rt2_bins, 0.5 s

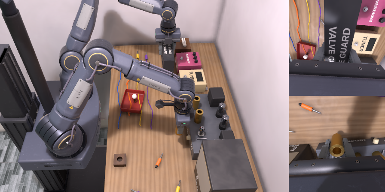R 527 -138 120, 0 1 -100, -1 100 1, 31. L 504 254 192, 0 0 -100, 100 1 0, 49. Base. Camera 375 -789 1050, 1 66 -75, 100 -3 -1

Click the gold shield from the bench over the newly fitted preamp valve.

0 192 128 165 128 128 128 255 128 128 128 128 128 128 165 128 128 128
